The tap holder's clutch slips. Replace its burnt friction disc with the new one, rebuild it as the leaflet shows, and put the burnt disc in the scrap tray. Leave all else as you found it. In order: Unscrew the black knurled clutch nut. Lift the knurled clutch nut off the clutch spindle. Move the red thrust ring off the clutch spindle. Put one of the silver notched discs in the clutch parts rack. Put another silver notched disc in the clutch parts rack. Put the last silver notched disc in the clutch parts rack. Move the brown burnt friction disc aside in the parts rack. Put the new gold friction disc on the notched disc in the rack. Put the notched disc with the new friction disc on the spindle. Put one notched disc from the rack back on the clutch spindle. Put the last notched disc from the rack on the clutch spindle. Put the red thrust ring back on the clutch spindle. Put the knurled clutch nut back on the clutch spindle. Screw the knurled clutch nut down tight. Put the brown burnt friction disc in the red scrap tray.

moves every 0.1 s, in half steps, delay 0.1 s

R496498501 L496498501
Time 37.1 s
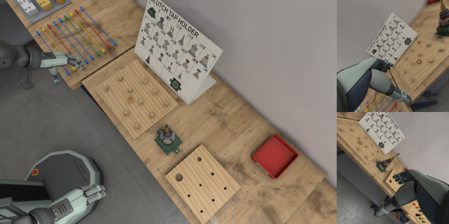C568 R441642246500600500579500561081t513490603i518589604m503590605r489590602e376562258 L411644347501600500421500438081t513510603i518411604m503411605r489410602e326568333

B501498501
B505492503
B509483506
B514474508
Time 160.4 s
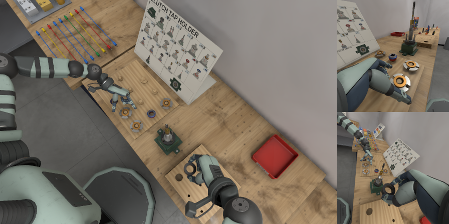C568 R513646267455589504509500600017t514519605i513559605m505538553r492537547e511616177 L447701339511570430401501486058t513509604i513415605m506464562r492466555e359633347

L499520488t500496501i500503500
Rt501520494i502480493 L498518492i500498500
L499514496t500493501i500499500r500500499
L498508499t500499500i500494499r500499500
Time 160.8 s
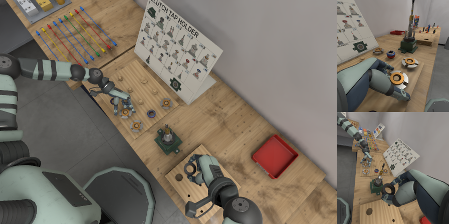C568 R513646267455589504509500600017t514519605i513559605m505538553r492537547e511616177 L447706337512570430401501485050t513505605i513420607m506464562r492466555e360635348

Lt500498500i500500499r500500501
Lt500497501i500503501r500499500
Lt500501499i500497499r500501500
Lt500500499i500498498
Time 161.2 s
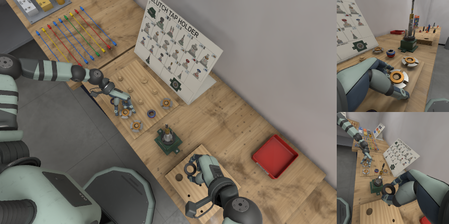C568 R513646267455589504509500600017t514519605i512559605m505538553r492537547e511616177 L447706337512570430401501485046t513501605i513422607m506464562r492466555e360635348

Lt500497500i500501500r500500499
Lt500501500i500498500r500499500
Lt500498500i500501500
Lt500495499i500505499r500500501
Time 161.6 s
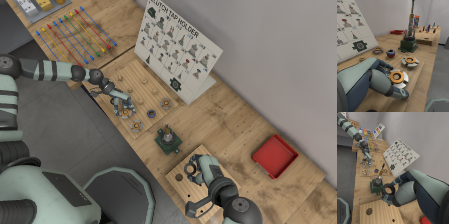C568 R513646267455589504509500600017t514519605i512559605m505538553r492537547e511616177 L447706337512570430401501485047t513501605i513419606m506464562r492466555e360635348

Lt500491499i500509499
Rt500520494 Lt500490500i500509500
Lt500499500i500504500
Lt500498500i500503500
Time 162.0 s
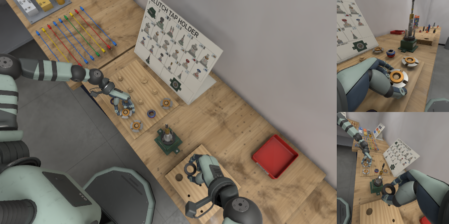C568 R513646267455589504509500600017t513519604i512559605m505538553r492537547e511616177 L447706337512570430401501485036t513494604i513427605m506464562r492466556e360635348

Lt500491500i500509500m500500499r500500498
Lt501484499i501515499m500500497
Lt501483499i501516499r500500497
Lt501483499i501516499m500500497
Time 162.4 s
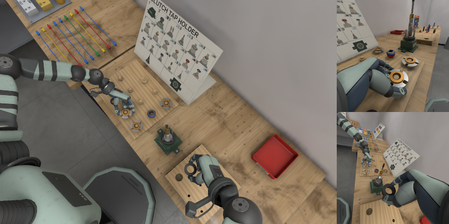C568 R513646267455589504509500600017t512519604i512559605m505538553r492537547e511616177 L447706337512570430401501485035t513493604i513428605m506464560r492466554e360635348

Lt501483498m500500497r500500498
Lr500500498
Lm500500497r500500498
hold
L500498498i502517498m500500497r500500498
L500484498
L498468499
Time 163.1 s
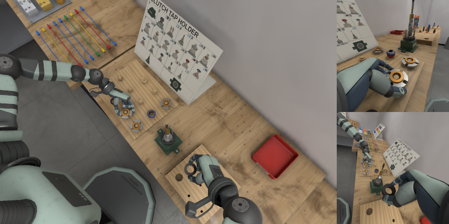C568 R513646267455589504509500600017t512519604i512559605m505538553r492537547e511616177 L447706337512570430401501485034t513492604i513428605m506464555r492466550e360635348

L498448499i501516499m500499499r500499498
L498430499500502500500
L500410500
L503398497500504500500
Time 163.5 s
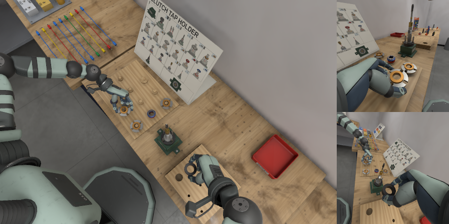C568 R513645267455589504509501600017t512519604i512559605m505538553r492537547e511616177 L447697337511570430401501485035t512493604i513428605m506463553r492465548e357630346

L514394490r500499499
L526398481
L544410469
L560420457500502500500
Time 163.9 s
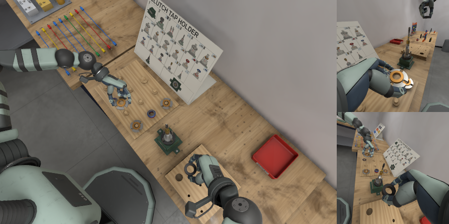C568 R513645267455589504509500600017t512519604i512559605m505538553r492537547e511616177 L450675335510570430401501487035t513492604i513428605m506463553r492464547e355621343

L569430453e551476498
L574436450
L572440450
L572438450
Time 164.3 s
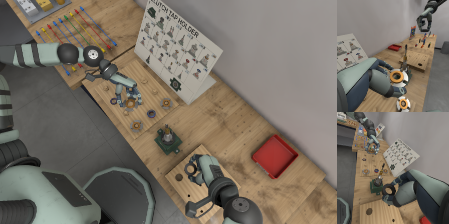C568 R513645267455589504509500600017t512518604i512559605m505538553r492537547e511616177 L464660326509570430401501488035t513492604i513428605m506463553r492464547e365615342

L574438448
L574444446
L577460445
L578478447
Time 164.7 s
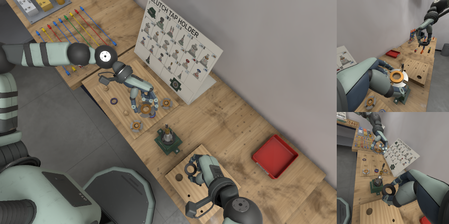C568 R513646267455589504509500600017t512518604i512559605m505538553r492537547e511616177 L480647315509570430401501488035t513492604i513428605m506463553r492464547e379609338

L566502456
L546522467
L521542483
L503552495
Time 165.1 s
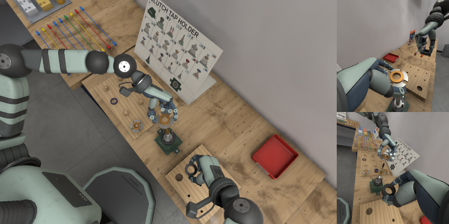C568 R514646267455589504509500600017t512518604i512559605m505538553r492537547e511616177 L495647306509570429401501488035t513492604i513428605m506463553r492464547e393609334

L496564501
L496566499
L496558499
L496542499
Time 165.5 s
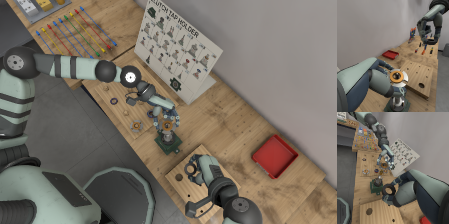C568 R513646267455589504509500600017t512518604i512559605m505538553r492537547e511616177 L496660305510570429401501488035t513492604i513428605m506463553r492464547e395614336

L496520499t502484499
hold
L496498501
hold
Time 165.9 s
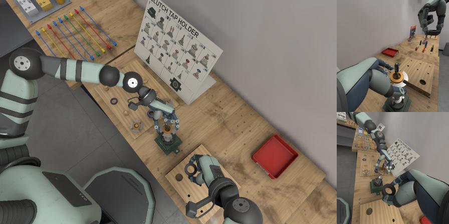C568 R514646267455589504509500600017t512519604i512559605m505538553r492537547e511616177 L496666305509570429401501488035t513493604i513428605m506463553r492464547e396616337

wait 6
L496498501
hold
hold
L496498499
Rt503521494i503481494
L496506499502500500500
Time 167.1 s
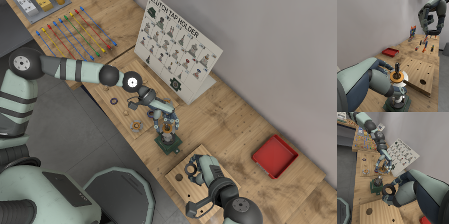C568 R514646267455589504509500600017t512519604i512559605m505538553r492537547e511616177 L495666305510570429401501488035t513493605i513428605m506463553r492464547e396616337

L493514497502500501500
L495516497502500501500
L496512499
L496512499
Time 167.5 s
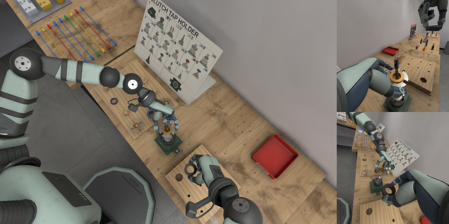C568 R514646267455589504509500600017t513519604i512559605m505538553r492537547e511616177 L495669305509571431401501488035t513493605i513428605m506463553r492464547e396616337

L496514499
L498522500
L498530500e508526508
L498528500e506526509
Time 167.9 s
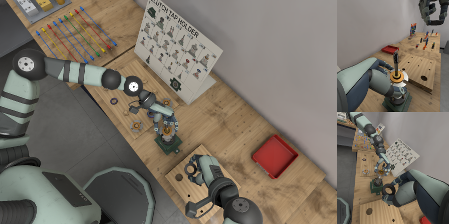C568 R514646267455589504509500600017t513519604i512559605m505538553r492537547e511616177 L495673305509571431401501488035t513493605i513428605m506463553r492464547e397618338

L496520499e505516505
L496514499e506508501
L496516499
L498522500
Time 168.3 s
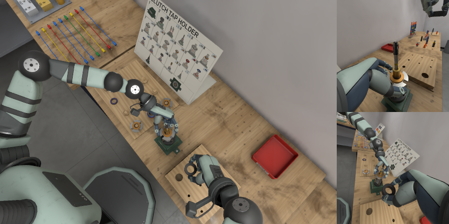C568 R514646267455589504509500600017t513519604i512559605m505538553r492537547e511616177 L495678305509571431401501488035t513493605i513428605m506463553r492464547e398621339

L498528500
L498528500
L496524499
L496522499
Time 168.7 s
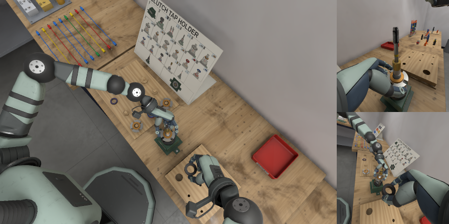C568 R514646267455589504509500600017t513519604i512559605m505538553r492537547e511616177 L495684305509571431401500488035t513493605i513428605m506463553r492464547e399624340

L496522499
L498522500
L498524499
L498524499
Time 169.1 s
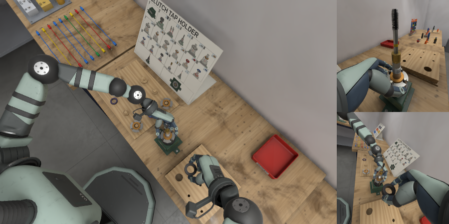C568 R514646267455589504509500600017t513519604i512559605m505538553r492537547e511616177 L495689305509571431401500488035t513493605i513428605m506463553r492464547e400627340

L496520501
L496510501
hold
hold
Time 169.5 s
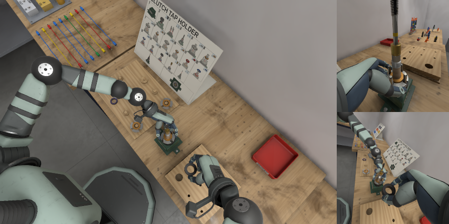C568 R514646267455589504509500600017t513519604i512559605m505538553r492537547e511616177 L495693305509571431401501488035t513493605i513428605m506463553r492464547e401629341

L498502499
hold
hold
Rt501521494 L496502501
hold
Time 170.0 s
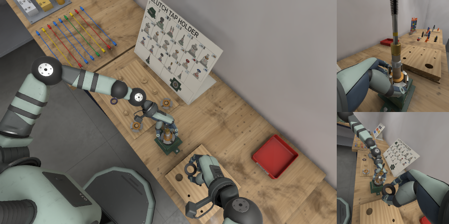C568 R513646267455589504509500600017t513519604i512559605m505538553r492537547e511616177 L495693305509571431401501487035t514493605i513428605m506463553r492464547e401629341

hold
L498498500
hold
hold
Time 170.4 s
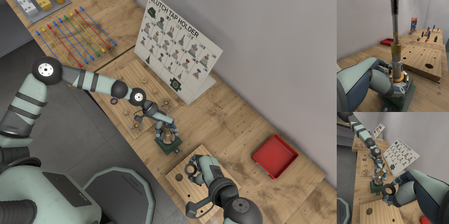C568 R514646267455589504509500600017t512519604i512559605m505538553r492537547e511616177 L495693305509571431401501488035t514493605i513428605m506463553r492464547e401630341

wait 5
Lt500488499i500512499
L496500499t500497500i500503500
L496502499t500501500i500499500
hold
Lt500501500
Lt500501500i500499500
Lt500504500i500497500
Lt500507500i500493500m500501503r500501503
Lt499507500i499493500m500501506r500501504
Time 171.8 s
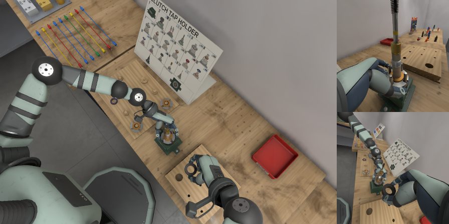C568 R514646267455589504509500600017t512519604i512559605m505538553r492537547e511616177 L495693305509571431401501487039t514495605i513424605m506463553r492464547e401630341

Li499497500m500501507r500500505
Lr500501505
Lm500500504r500501504
L497496503r500501503
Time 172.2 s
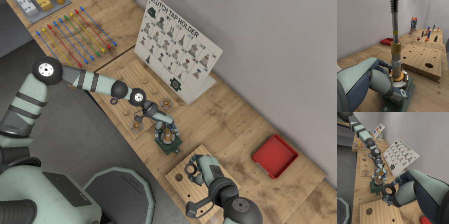C568 R514646267455589504509500600017t512519604i512559605m505538553r492537547e511616177 L495693305509571431401500488048t513502605i513419605m506464560r492465552e401630341

L494494520
L490492544
L481492566
L464492574
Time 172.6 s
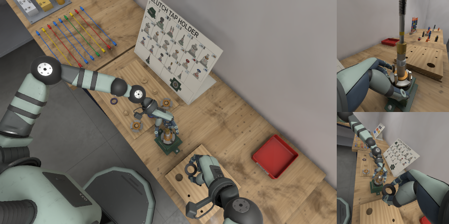C568 R514646267455589504509500600017t512519604i512559605m505538553r492537547e511616177 L494692311509571431401501488048t513502605i512419605m506464562r492466555e399630342

L433496557
L407502532498498499500
L392504519
L393508515498498499500
